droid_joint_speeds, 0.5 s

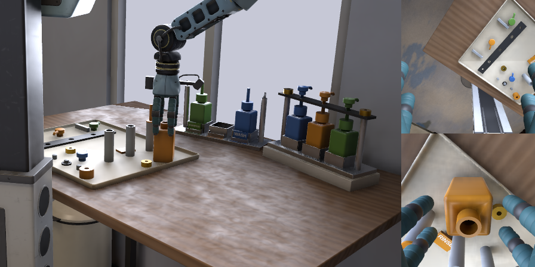R joints 80 73 -127 128 -125 57 64, 291 -277 97, 0 0 -100, -100 -4 0, 66, tips 19 -41 131, 19 41 131, -19 41 131, -19 -42 131. L joints 114 38 -96 95 -70 98 -33, 473 144 452, 0 0 -100, 0 -100 0, 112, tips 19 66 131, 19 -66 131, -19 -66 131, -19 66 131. Torso joints 841. Base. Camera -1075 -464 478, 96 7 -28, 9 -99 6

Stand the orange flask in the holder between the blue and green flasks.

[-0.14, -0.01, 0.12, -0.04, -0.02, 0.00, -0.02, 0.41, 0.000, 0.000, 0.000, 0.000, 0.000, 0.000, 0.000, 0.000, 0.000, 0.000, 0.000, 0.000, 0.00, 0.00, 0.00, 0.00, 0.00, 0.00, 0.00, 0.00, 0.000, 0.000, 0.000, 0.000, 0.000, 0.000, 0.000, 0.000, 0.000, 0.000, 0.000, 0.000, 0.001, 0.000, 0.000, 0.000]
